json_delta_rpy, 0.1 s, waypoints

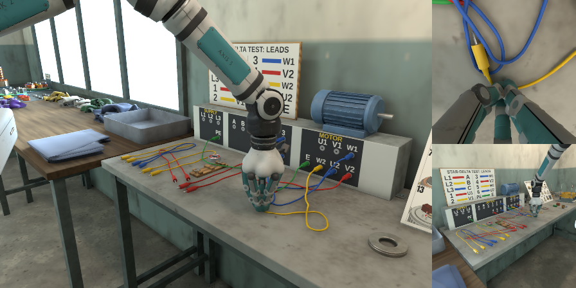R 687 -77 20, 1 0 -100, -53 -85 0, 0, tips 0 -7 148, 8 -3 151, 3 5 150, -7 5 151, -10 -4 149. Camera 290 -667 403, 40 86 -31, 91 -42 -1

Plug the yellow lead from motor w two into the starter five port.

{"arm": {"position": {"x": -25.7, "y": -19.4, "z": -3.2}, "rotation": {"roll": 0.3, "pitch": 0.3, "yaw": 0.1}, "grip": 0.18, "thumb": {"thumb_x": 0.0, "thumb_y": 20.5, "thumb_z": -13.3}, "index": {"index_x": -31.5, "index_y": 10.3, "index_z": -20.9}, "middle": {"middle_x": -17.1, "middle_y": -25.5, "middle_z": -19.6}, "ring": {"ring_x": 21.4, "ring_y": -24.9, "ring_z": -20.6}, "little": {"little_x": 26.6, "little_y": 9.6, "little_z": -20.1}}}
